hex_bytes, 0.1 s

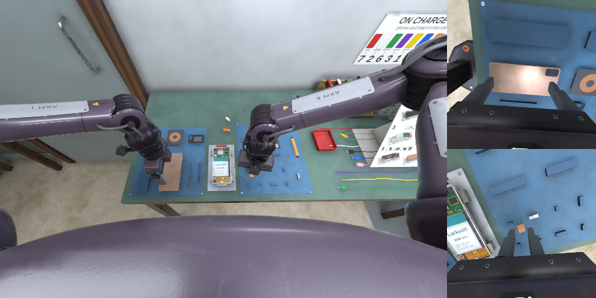R 111 618 257, 4 100 3, 98 -4 -20, 23. L -217 599 262, 0 100 0, -1 0 100, 104. Base. Head 0 60. Camera 658, 0 87 49, 100 0 0

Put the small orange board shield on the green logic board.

80280180081F7D7756C958008008008008008000E2800800800800800
